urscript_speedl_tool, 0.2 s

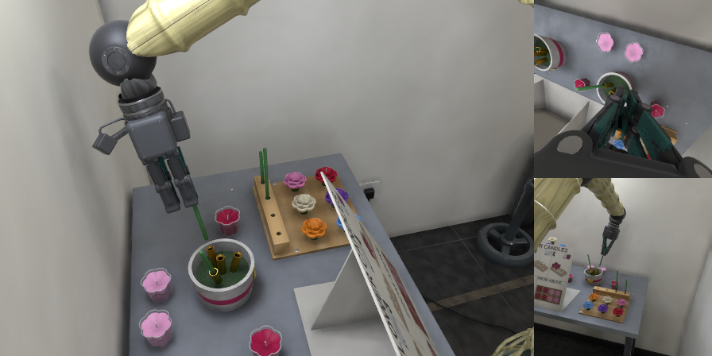R -160 480 521, 20 96 -20, -18 24 95, 5. Camera 671, -3 65 76, 100 4 0

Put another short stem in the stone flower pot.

speedl(in_tool([0.006, -0.004, 0.008, 0.00, 0.00, 0.00]), a=5)
rq_move(255)
